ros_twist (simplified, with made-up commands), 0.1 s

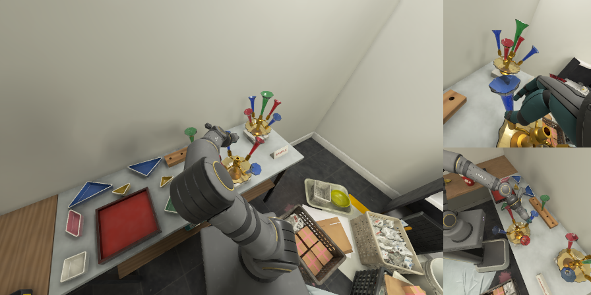R 529 24 205, 38 8 -92, 24 -97 2, 15, tips 12 20 104, 13 59 105, 6 36 59. Camera 37 183 768, 63 -16 -76, -21 -98 3

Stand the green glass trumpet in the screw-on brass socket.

twist: {linear: {x: -0.058, y: 0.007, z: 0.084}, angular: {x: -0.01, y: -0.05, z: -0.18}}
gripper: {position: 0.019}
thumb: {thumb_x: 0.000, thumb_y: -0.029, thumb_z: 0.000}
index: {index_x: 0.000, index_y: 0.020, index_z: 0.000}
middle: {middle_x: 0.000, middle_y: 0.002, middle_z: 0.014}
